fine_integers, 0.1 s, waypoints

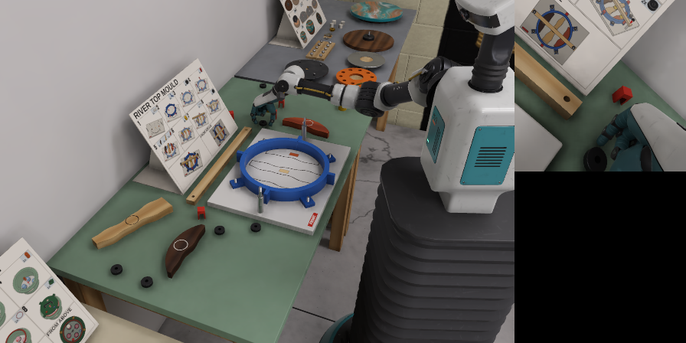R 490 -628 15, 1 0 -100, 97 -23 0, 26, tips 15 18 124, 15 75 125, 6 44 74, -10 41 66, -21 39 59. Base. Camera 442 907 970, 4 -79 -61, -100 -4 -1
49032,-62841,1475,-24643,-19483,-102,2650,1527,1779,12429,1548,7506,12546,609,4351,7430,-994,4053,6634,-2121,3922,5949,0,0,0

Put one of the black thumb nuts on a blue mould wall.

49032,-62841,1475,-24638,-19480,-81,2158,1526,2370,12430,1534,7014,12546,605,4353,7343,-998,4060,6646,-2055,3877,5945,43,-26,-10
